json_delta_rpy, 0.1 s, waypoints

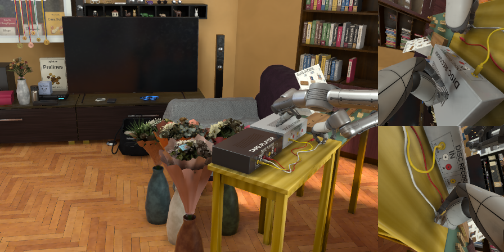R 594 -303 16, -1 -57 -82, 100 -3 1, 0, tips 17 40 135, 17 62 136, 7 48 69, -11 45 61. L 776 -173 113, 57 -6 -82, 11 99 0, 7, tips 16 -34 135, 17 -67 135, 6 -47 80, -11 -44 71. Base. Camera 9 1738 795, 54 -77 -33, -82 -58 1

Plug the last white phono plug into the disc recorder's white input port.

{"right": {"position": {"x": -2.1, "y": -0.6, "z": 6.0}, "rotation": {"roll": 0.1, "pitch": 0.4, "yaw": 0.0}, "grip": 0.01, "thumb": {"thumb_x": 1.0, "thumb_y": 9.6, "thumb_z": -3.0}, "index": {"index_x": 2.0, "index_y": -10.5, "index_z": -3.5}, "middle": {"middle_x": -0.1, "middle_y": 0.4, "middle_z": -1.3}, "ring": {"ring_x": 0.0, "ring_y": -0.1, "ring_z": -0.1}}, "left": {"position": {"x": 0.3, "y": -0.2, "z": -0.3}, "thumb": {"thumb_x": 0.3, "thumb_y": 0.1, "thumb_z": 0.0}, "index": {"index_x": -0.2, "index_y": -0.1, "index_z": 0.0}, "middle": {"middle_x": -0.1, "middle_y": -0.1, "middle_z": 0.2}, "ring": {"ring_x": 0.0, "ring_y": -0.1, "ring_z": -0.6}}, "base": {"forward": 0.3, "left": 0.2, "turn_left": 0.0}}
